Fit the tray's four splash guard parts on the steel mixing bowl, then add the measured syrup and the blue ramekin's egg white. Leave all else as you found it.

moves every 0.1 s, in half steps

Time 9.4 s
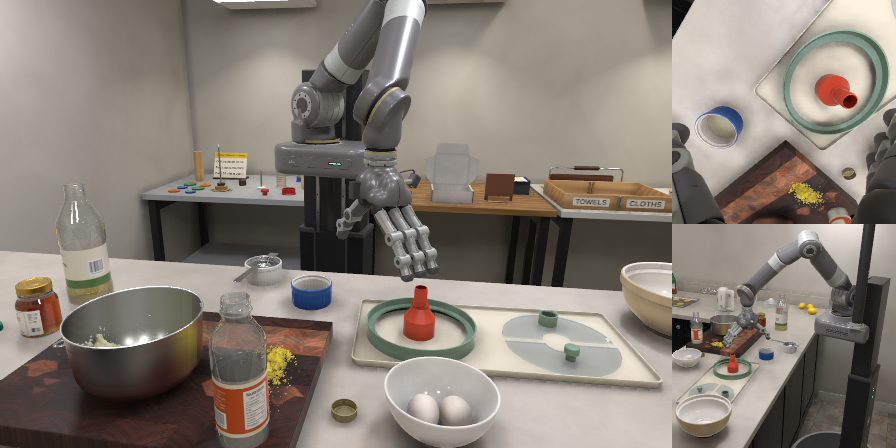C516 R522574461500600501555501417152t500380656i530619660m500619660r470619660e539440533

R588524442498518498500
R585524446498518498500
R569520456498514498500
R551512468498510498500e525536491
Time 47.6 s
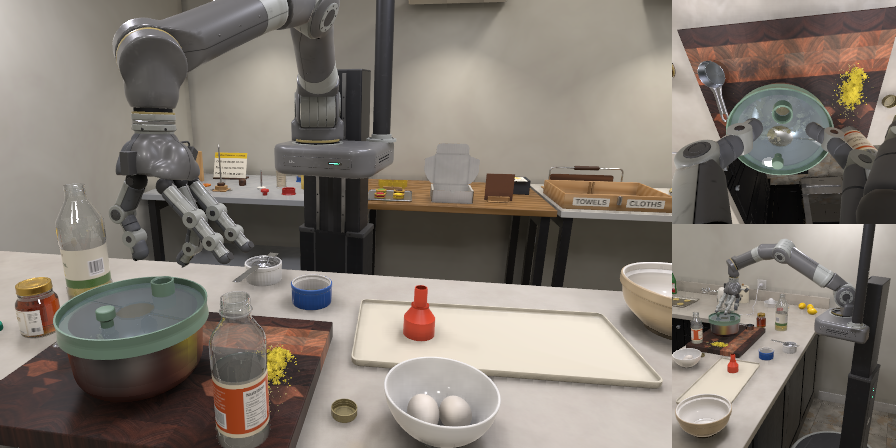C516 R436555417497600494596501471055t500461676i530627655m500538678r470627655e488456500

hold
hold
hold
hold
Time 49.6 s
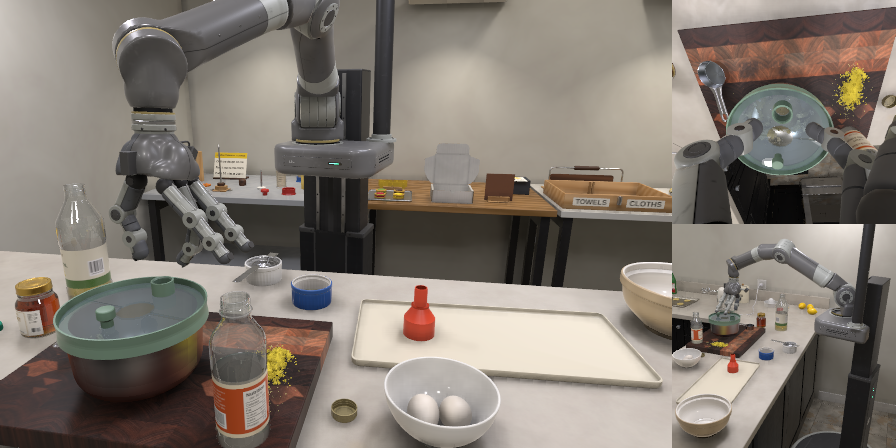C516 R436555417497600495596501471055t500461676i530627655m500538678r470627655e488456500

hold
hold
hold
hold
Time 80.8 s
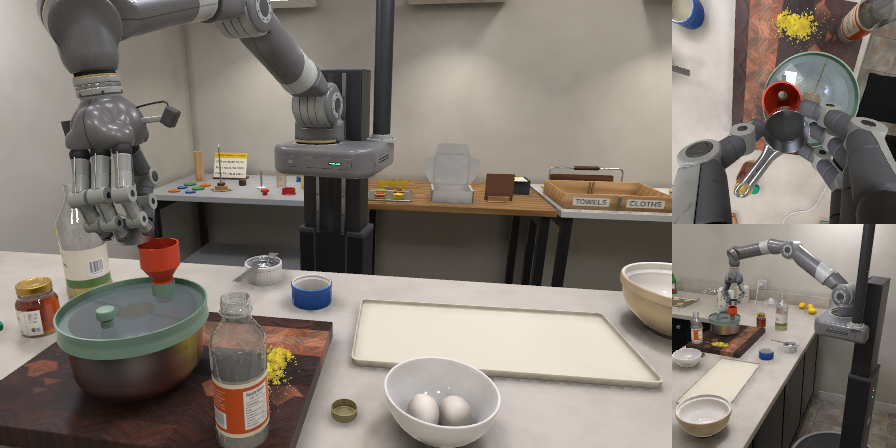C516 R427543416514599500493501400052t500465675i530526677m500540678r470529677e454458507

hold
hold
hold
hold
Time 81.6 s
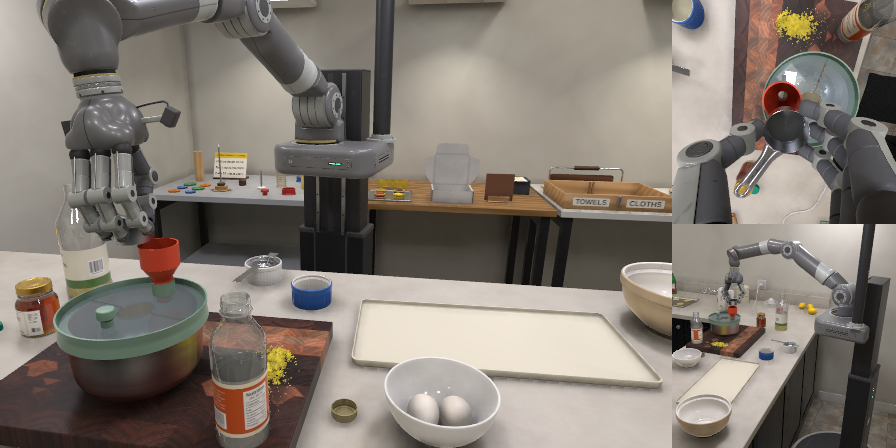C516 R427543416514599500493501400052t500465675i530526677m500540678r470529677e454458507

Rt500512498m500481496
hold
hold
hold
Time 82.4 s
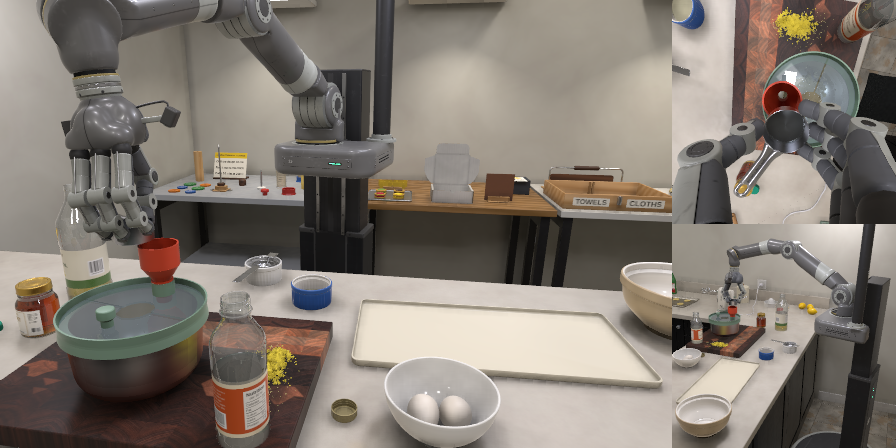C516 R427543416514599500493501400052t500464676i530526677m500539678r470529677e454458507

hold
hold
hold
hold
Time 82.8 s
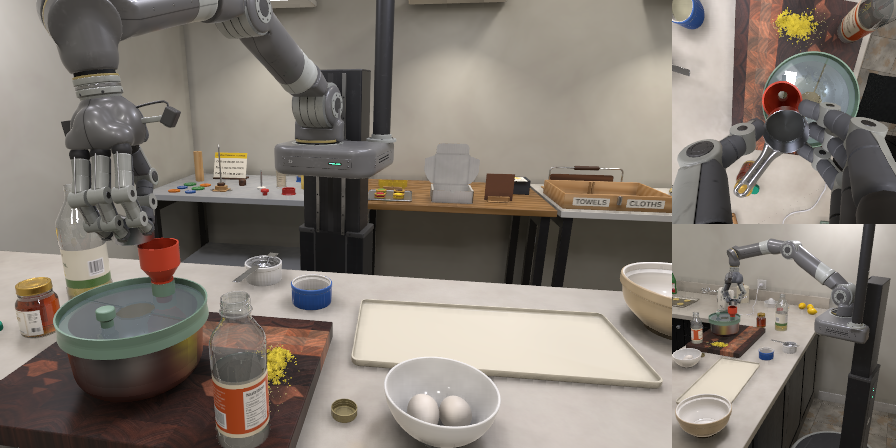C516 R427543416514599500493501400052t500464676i530526677m500539678r470529677e454458507

hold
hold
hold
hold
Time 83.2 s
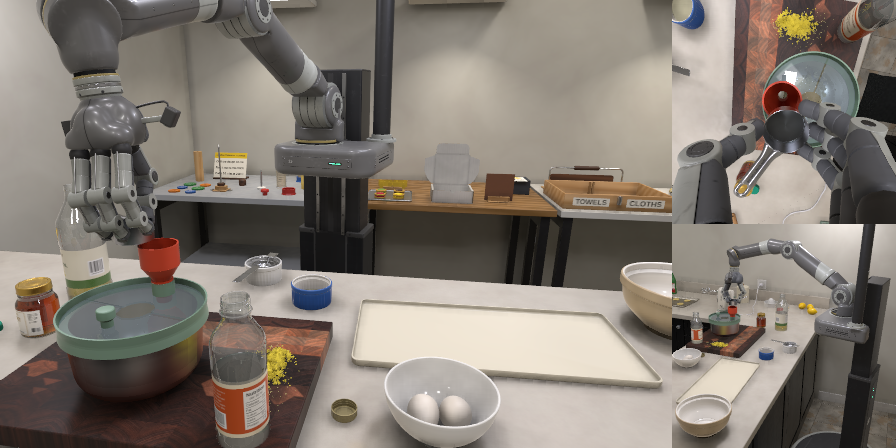C516 R427543416514599500493501400052t500464676i530526677m500539678r470529677e454458507

hold
hold
hold
hold
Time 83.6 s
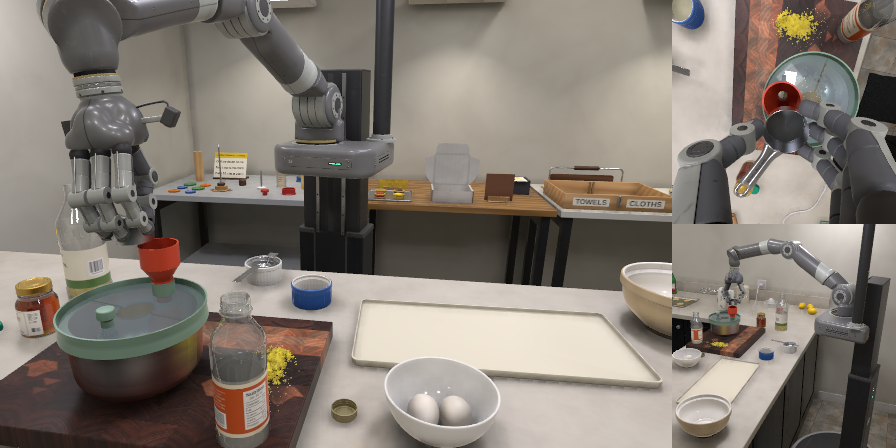C516 R427543416514599500493501400052t500464676i530526677m500539678r470529677e454458507

R502494502496500519500
R504490501493500538500
R513486504492500553500
R513488504490500563500e596436522
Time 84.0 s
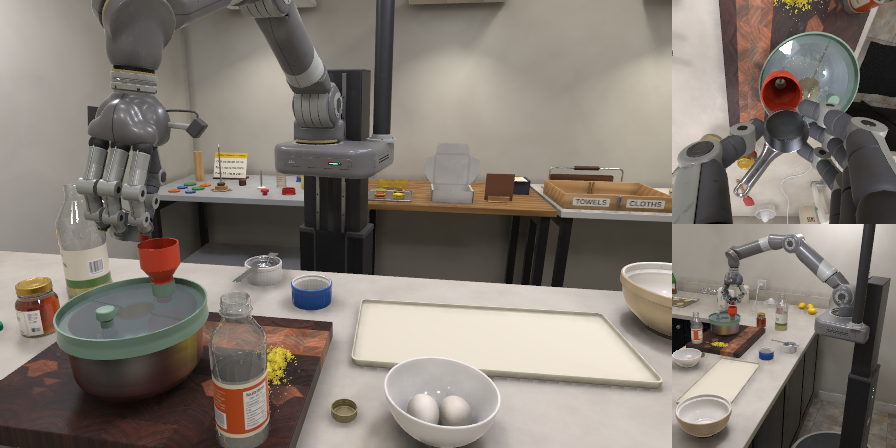C516 R427541417484598495494494400052t500464676i530526677m500539678r470529677e465448510

R513490502488500565500
R515492503490500563500
R517496503491500559500e598488499
R518500500490500555500
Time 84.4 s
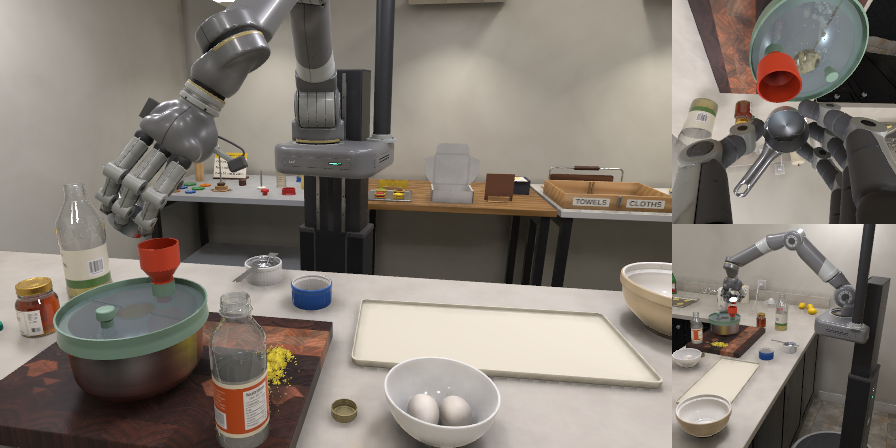C516 R429540417443581488498484401052t500464676i530526677m500539678r470529677e486440512

R515504501493500548500
R515504501494498542500
R513504502494498540500
R513506504494500540500
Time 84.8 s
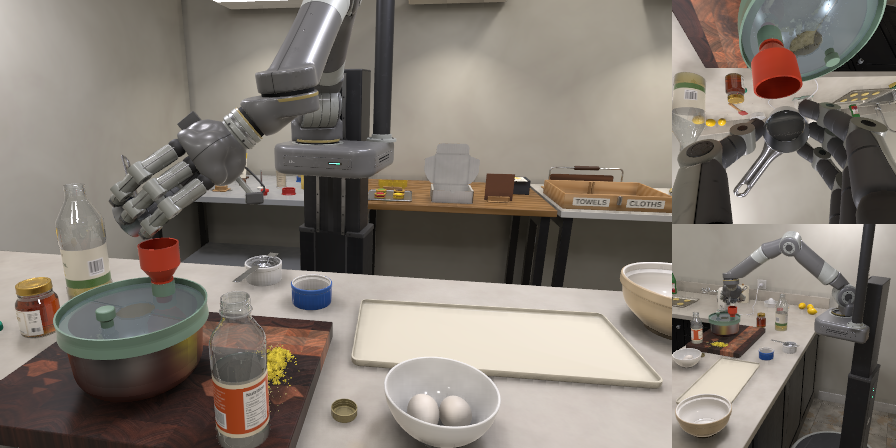C516 R432540417421559483505479402052t500464676i530526677m500539678r470529677e504445510

R513508504495500538500
R513508502495500538500
R513510502493500538500
R513510502493500538500
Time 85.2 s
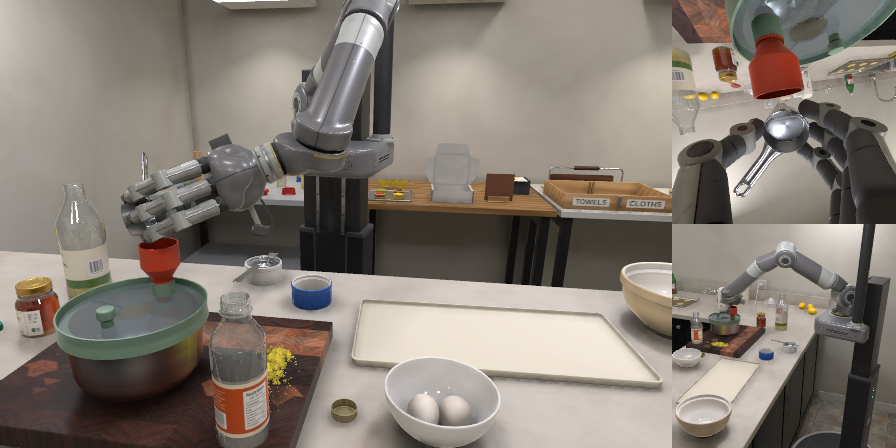C516 R434542418408534481511476404052t500464676i530526677m500539678r470529677e519456506

R513510502495500538500
R513510502495500538500
R513510504493500538500
R513508502493500538500
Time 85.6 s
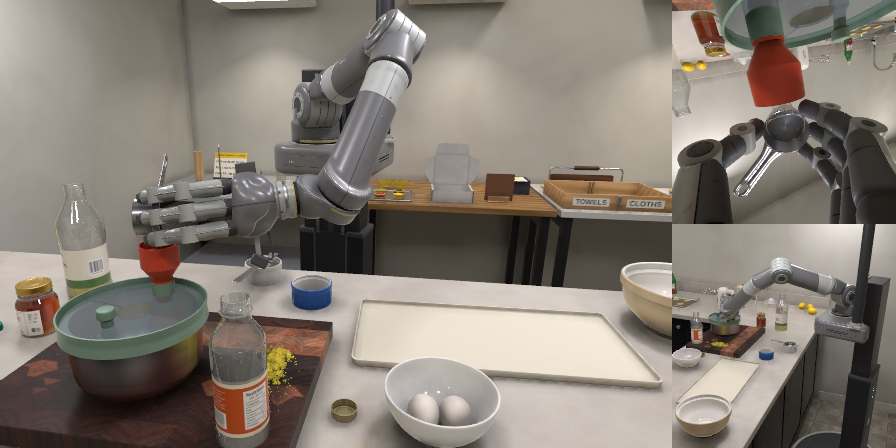C516 R437543418402506480518476405052t500464676i530526677m500539678r470529677e532474503

R511506502495500538500t500515496i500499500m500485498r500496500
R509506502495500536500
R507508503493500536500
R507508503493500538500
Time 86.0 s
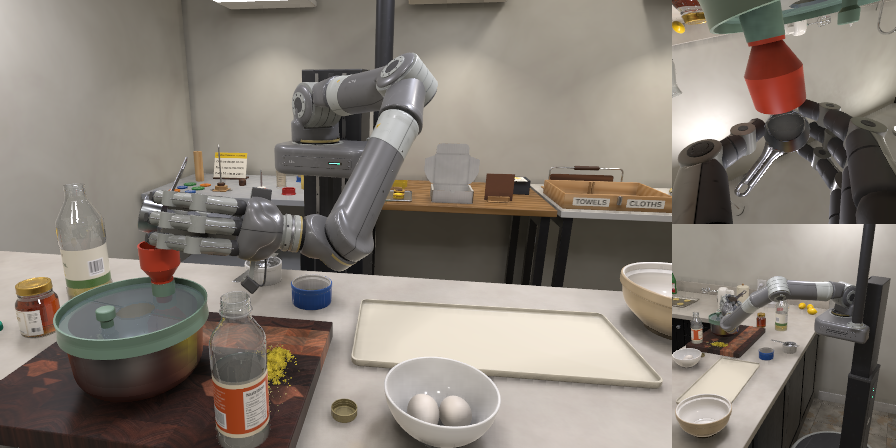C516 R439544418404478481524477406052t500465675i530526677m500540679r470529678e539494501

R506508501495500536500
R506506501494500534500
R502504502496500521500
R500502502500500508500
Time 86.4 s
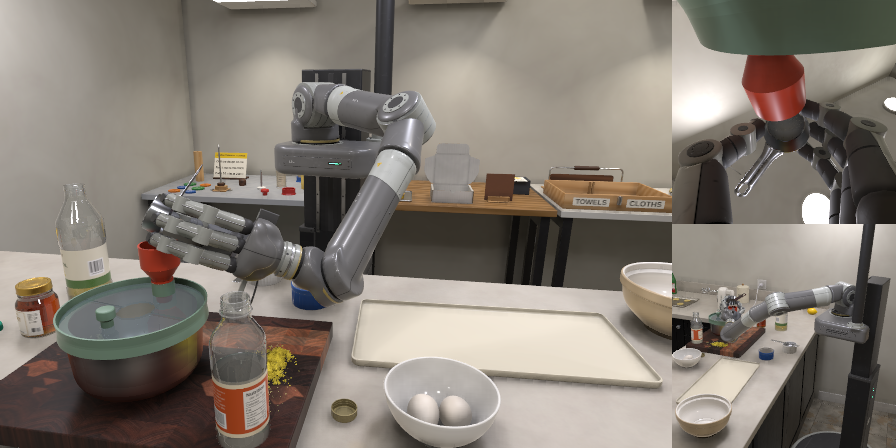C516 R440544418410459482529479406052t500465675i530526677m500540679r470529678e539512501

hold
hold
hold
hold
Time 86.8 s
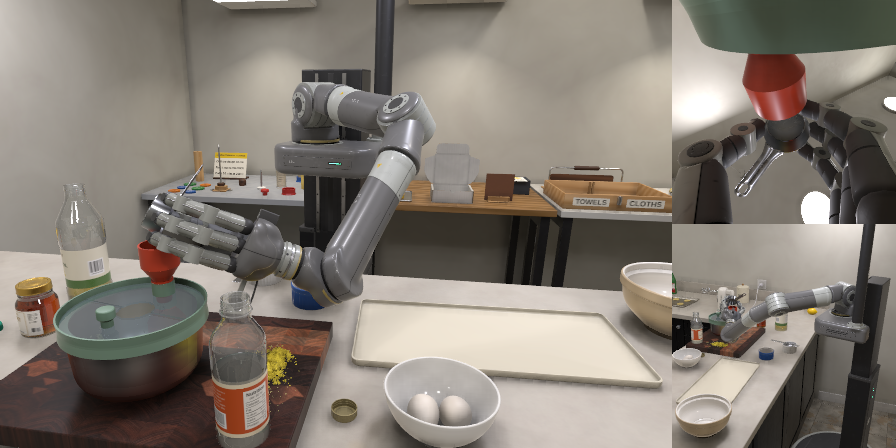C516 R440544419411459482529479406052t500465675i530526677m500540679r470529678e539513501

hold
hold
hold
hold
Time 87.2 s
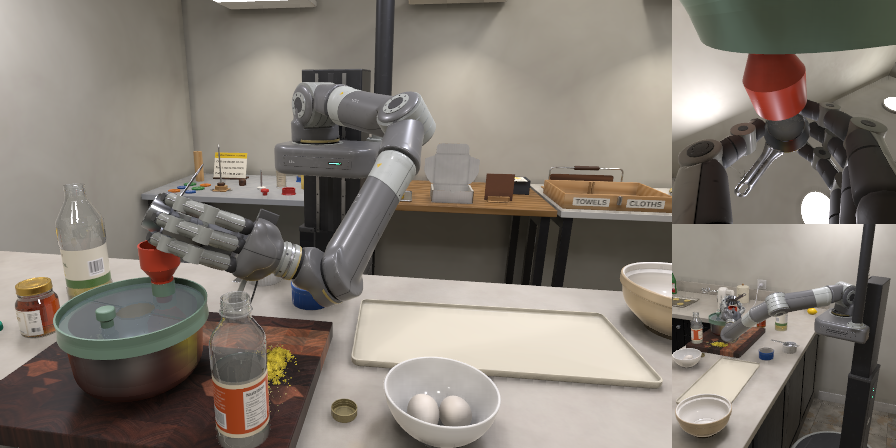C516 R440544419411459482529479406052t500465675i530526677m500540679r470529678e539513501

hold
hold
hold
hold
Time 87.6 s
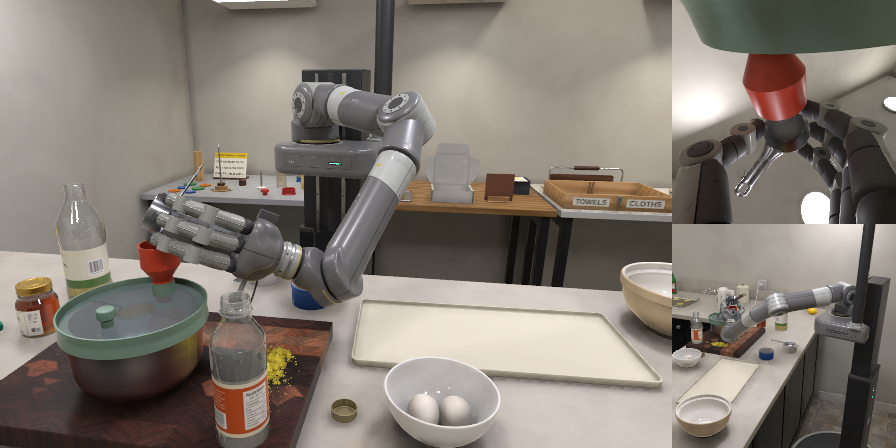C516 R440544419411459482529479406052t500465675i530526677m500540679r470529678e539513501

hold
hold
hold
hold
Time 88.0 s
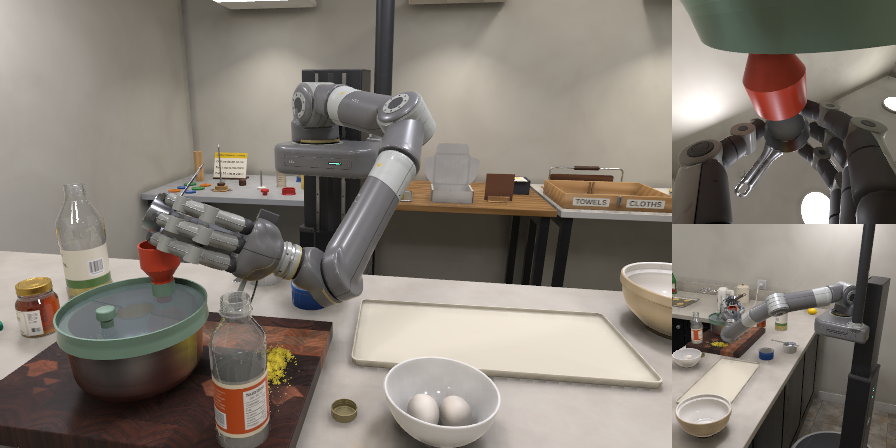C516 R440544419411459482529479406052t500465675i530526677m500540679r470529678e539513501

hold
hold
hold
hold
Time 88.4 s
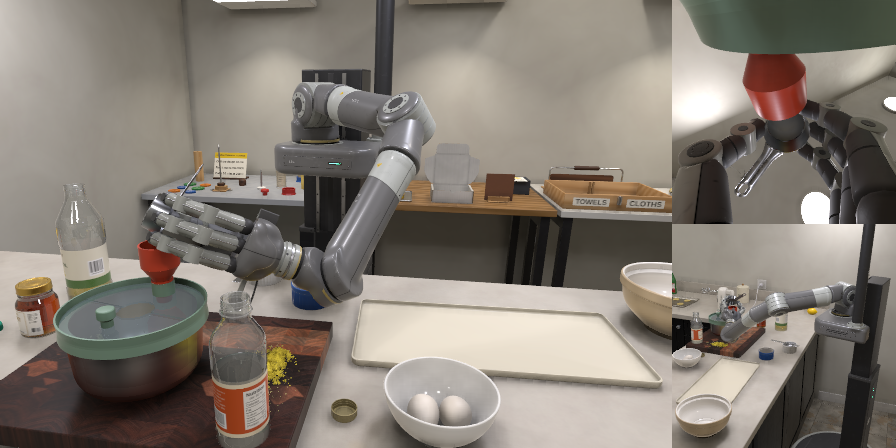C516 R440544419411459482529479406052t500465675i530526677m500540679r470529678e539513501

hold
hold
hold
hold
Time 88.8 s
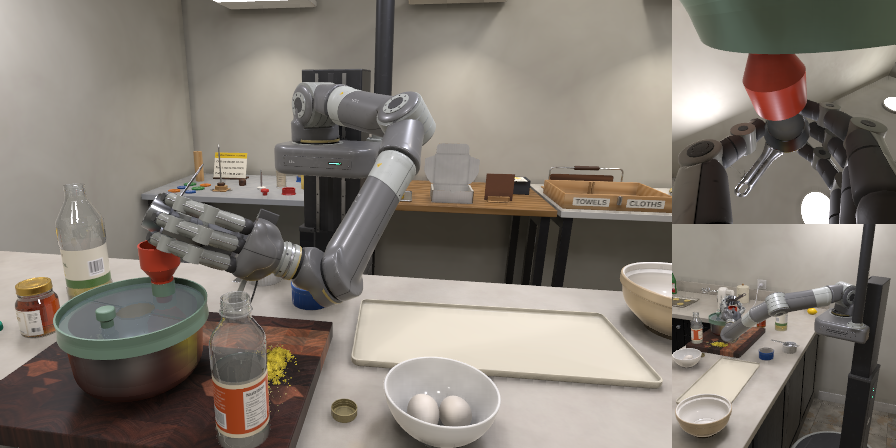C516 R440544419411459482529479406052t500465675i530526677m500540679r470529678e539513501

hold
hold
hold
hold
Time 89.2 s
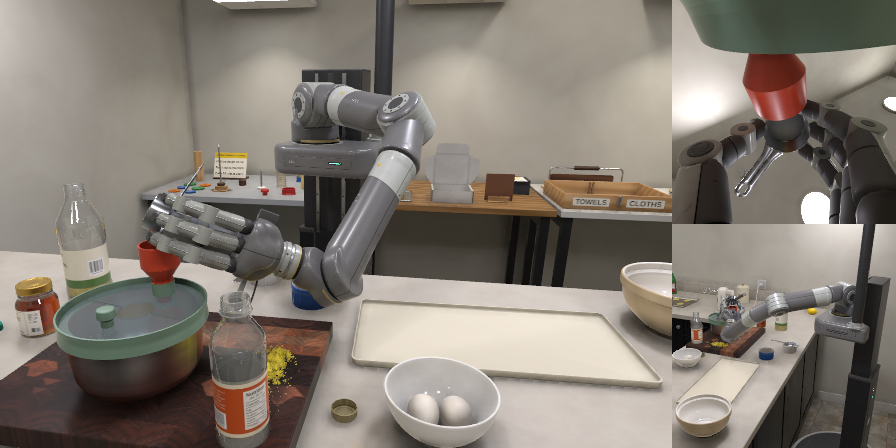C516 R440544419411459482529479406052t500465675i530526677m500540679r470529678e539513501

hold
hold
hold
hold
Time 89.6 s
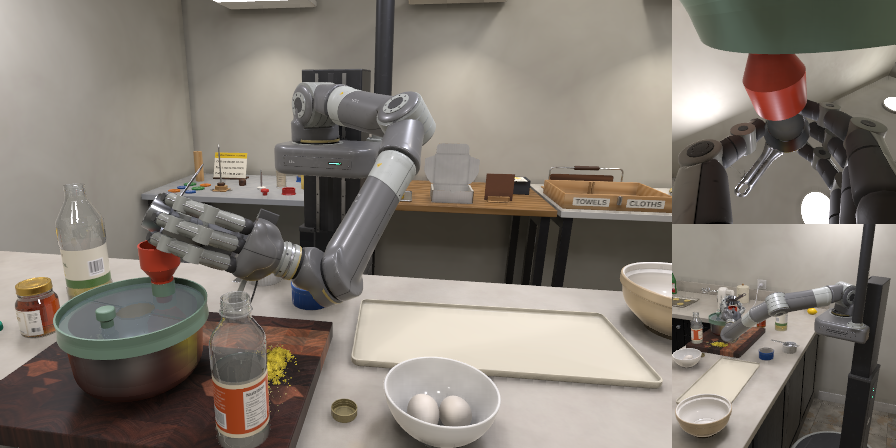C516 R440544419411459482529479406052t500465675i530526677m500540679r470529678e539513501

hold
hold
hold
hold
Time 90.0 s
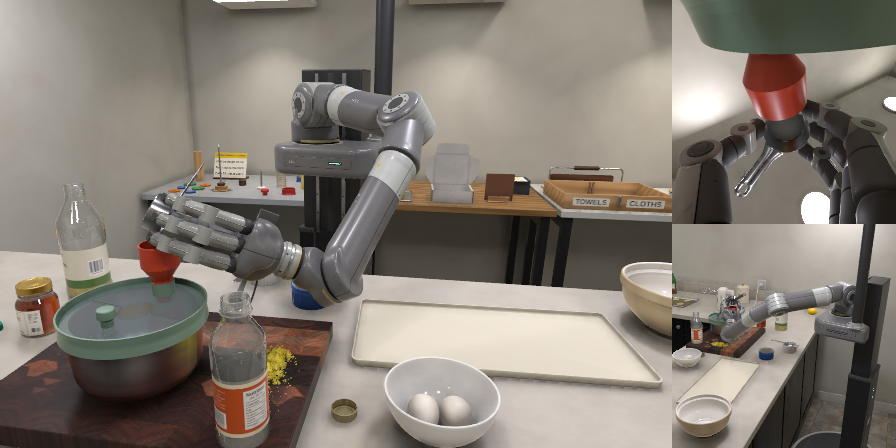C516 R440544419411459482529479406052t500465675i530526677m500540679r470529678e539513501

hold
hold
hold
hold
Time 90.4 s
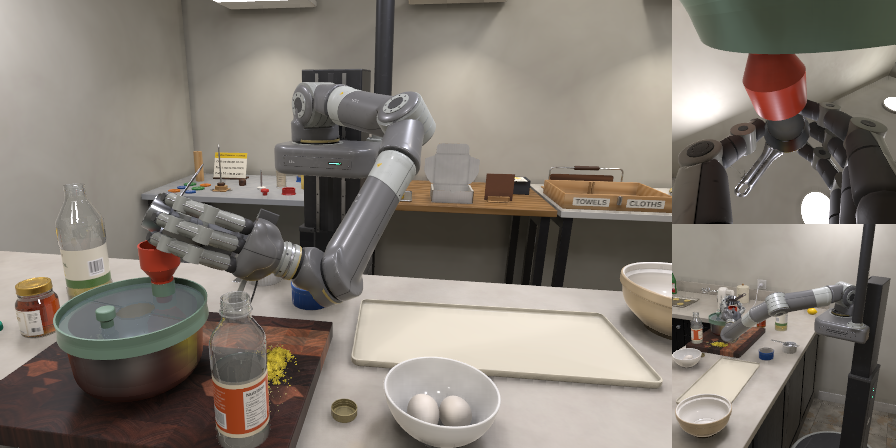C516 R440544419411459482529479406052t500465675i530526677m500540679r470529678e539513501

hold
hold
hold
R496496499502500481500
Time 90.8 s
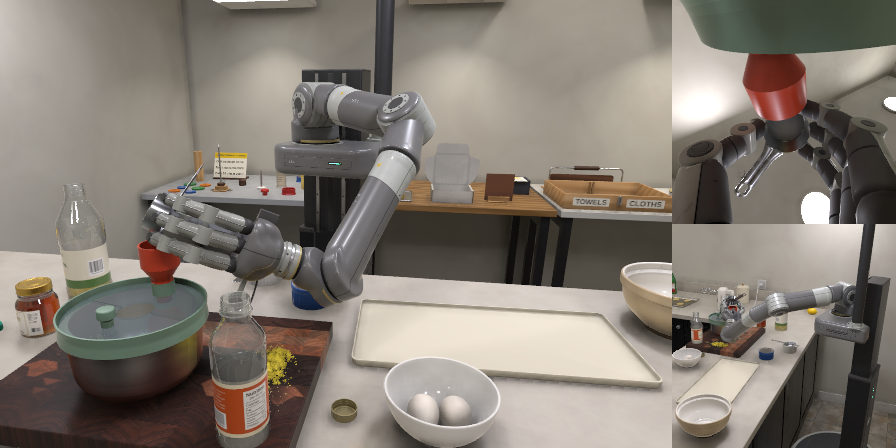C516 R440545419410461482528479406052t500465675i530526677m500540679r470529678e539513501

R492492500507500464500
R490488500507500454500
R488492500508500447500
R485490497510500445500
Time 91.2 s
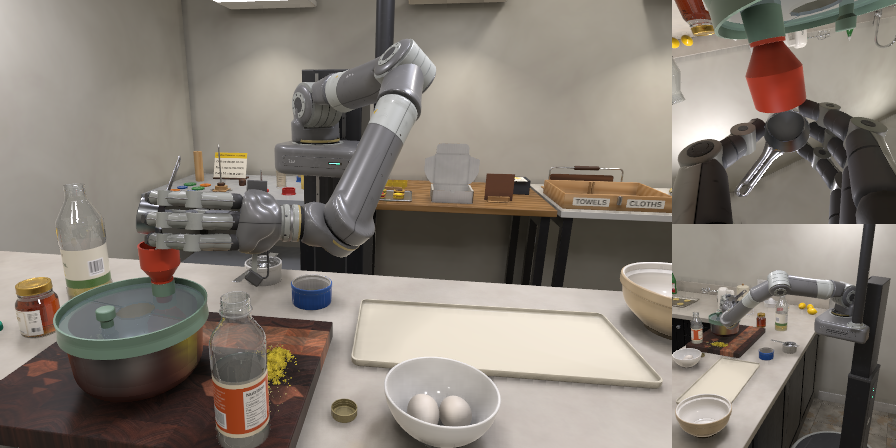C516 R438543418402491480521477405052t500465675i530526677m500540679r470529678e538488501

R483488497510500445500
R481486498509500443500
R479484498509502441500
R479482498510502439500
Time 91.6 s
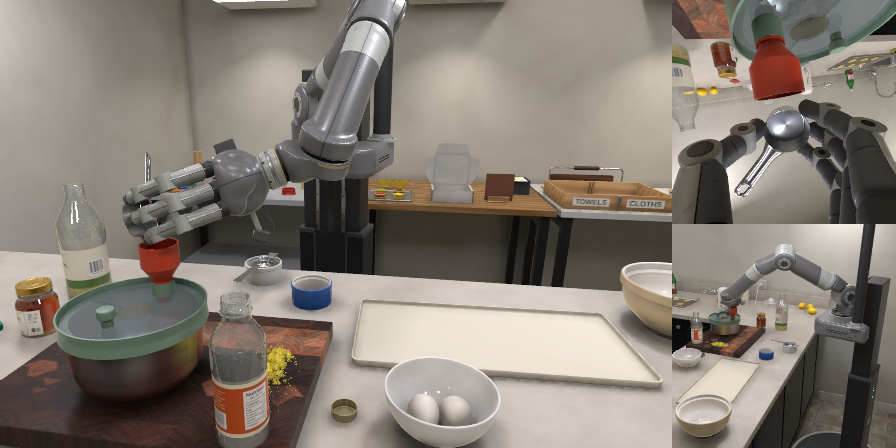C516 R434542418409539482509477403052t500465675i530526677m500540679r470529678e522459505

R477484498510500437500
R477486496510500435500
R479490496510500437500
R481492496511500441500
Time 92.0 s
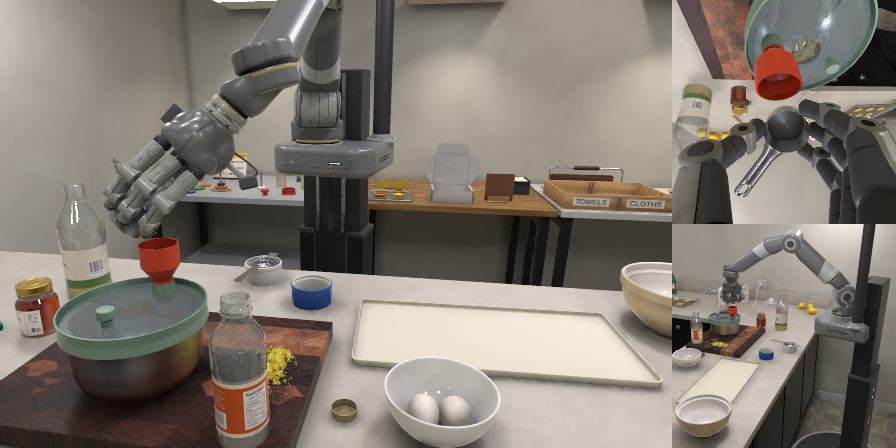C516 R430540417433573486501482402052t500465675i530526677m500540679r470529678e496442511

R483492497509496443500
R484490499510490447500
R486492503509470462500
R491498506507450474500
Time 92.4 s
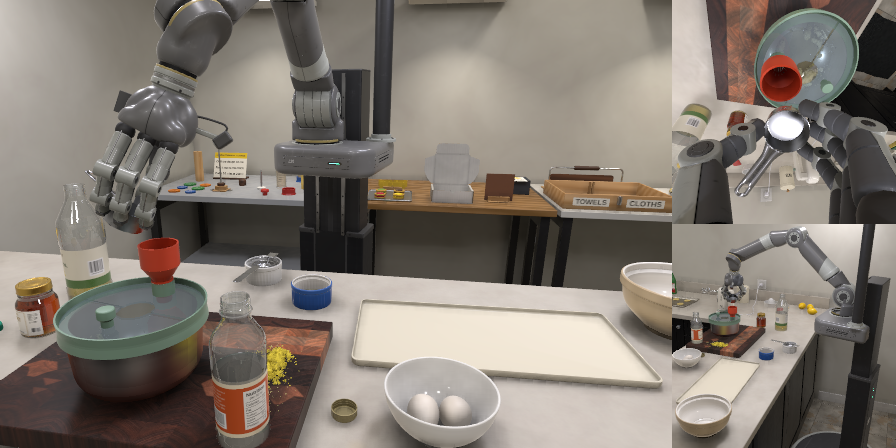C516 R428538417467593485512489401052t500465675i530526677m500540679r470529678e476439515

R495500507509440482500
R495500505509438486500
R493502504509438486500
R493500504511438486500
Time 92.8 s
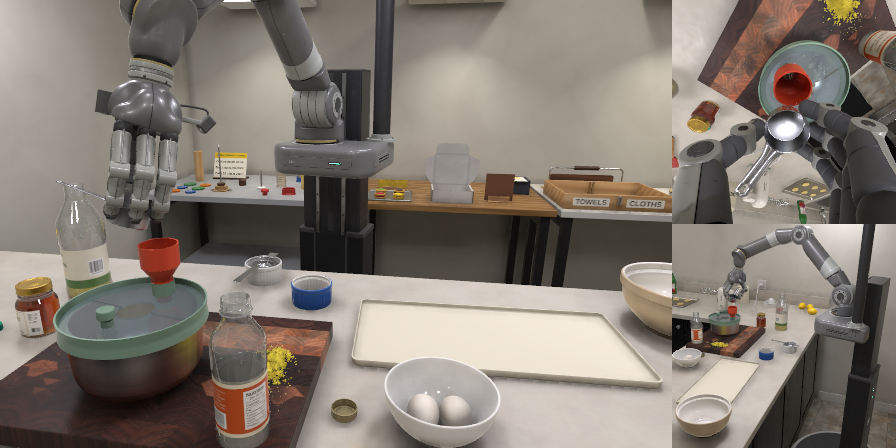C516 R427537417485597481555492417052t500465675i530526677m500540679r470529678e463437520

R491502508514438489500
R487504509515438491500
R478508512515438491500
R465512519515438493500
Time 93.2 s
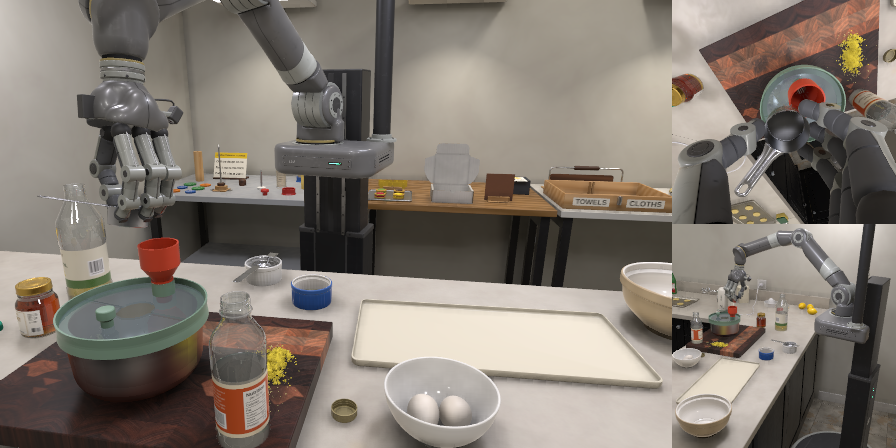C516 R424538420500599488587494451052t500465675i530526677m500540679r470529678e452443520

R451518530516440497500
R440522538516440499500
R432532546516438501500
R425542552517440503500
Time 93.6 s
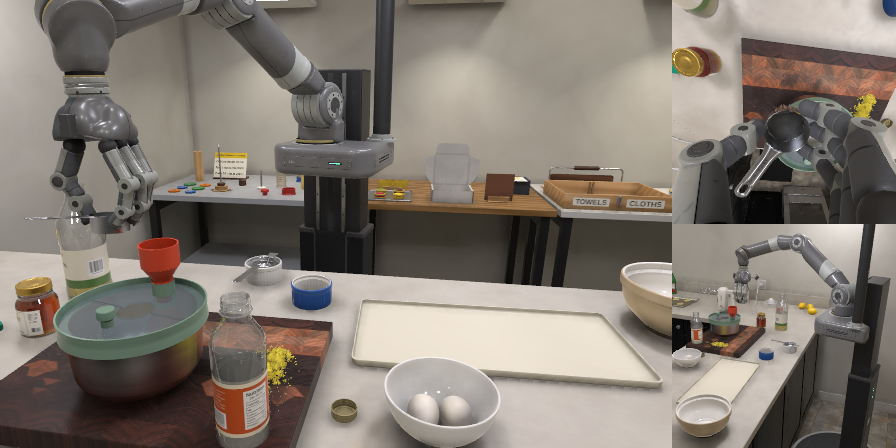C516 R410544429503600501600497496052t500465675i530526677m500540679r470529678e443450518

R430560546515444503500
R442578538513450506500
R464594523509460506500
R484602511507470505500
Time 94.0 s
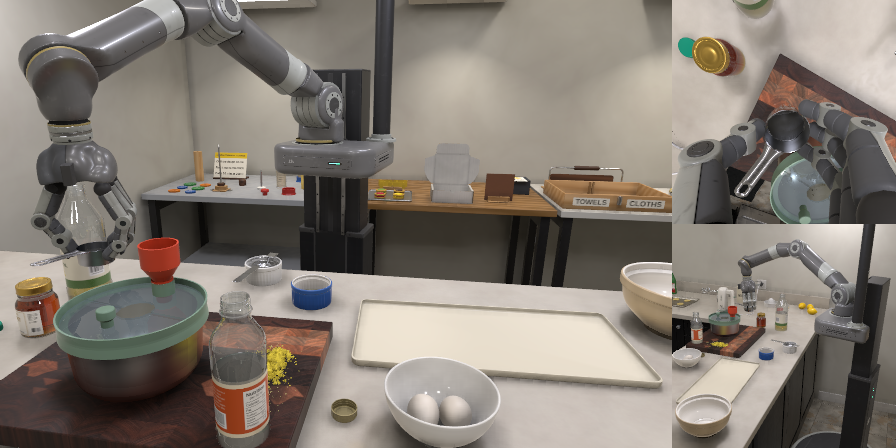C516 R399562436498599510595499530052t500465675i530526677m500540679r470529678e437459516

R495608505505476505500
R500608500503482504500
R502598500503488504500
R502584500500492502500
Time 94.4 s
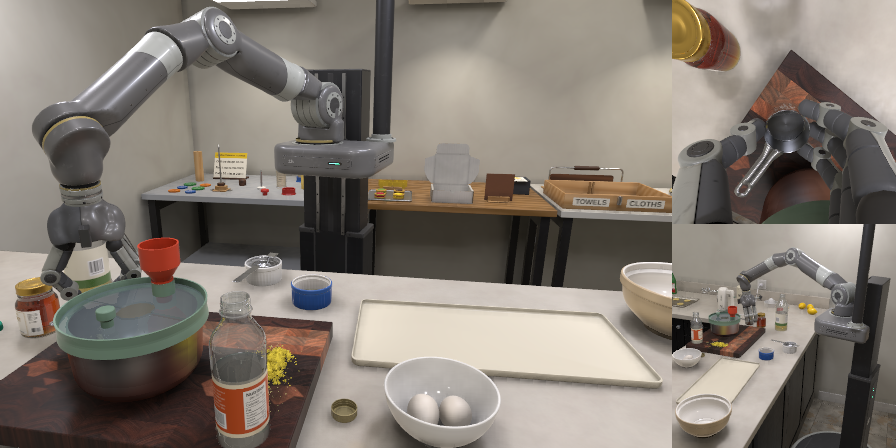C516 R398585437494599513591500542052t500465675i530526677m500540679r470529678e435471511

R502560500
R500536500
R500516500
hold
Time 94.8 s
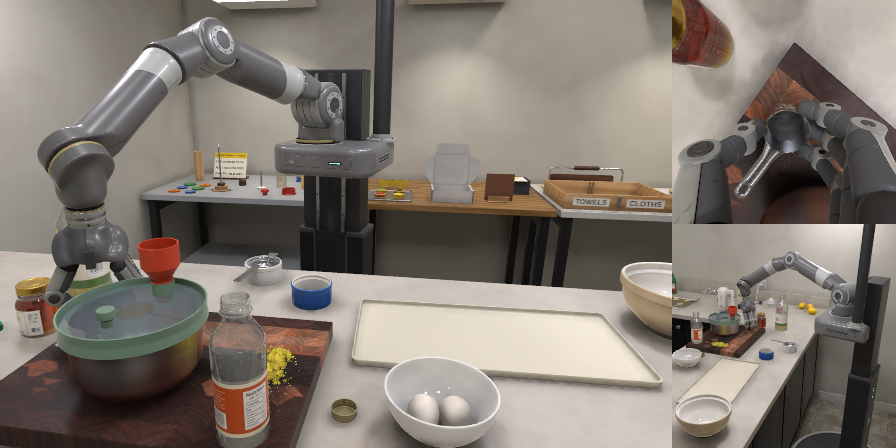C516 R398592437494599512591500542052t500465675i530526677m500540679r470529678e434476509

hold
hold
Rt500510498m500489499r500497499
Rt500502500i500499500m500497500r500499500
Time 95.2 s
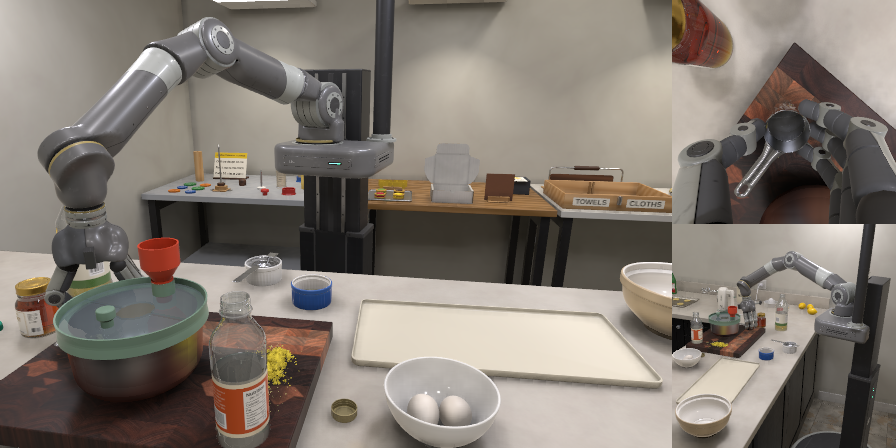C516 R398592437494599512591500542052t500465675i530526677m500541679r470529678e434476509

Rt500499500i500501500m500501500r500501500
Rt500498500i500503500m500502500r500503500
Rt500497500i500505500m500504500r500504500
Rt500495500i500508500m500505500r500507500
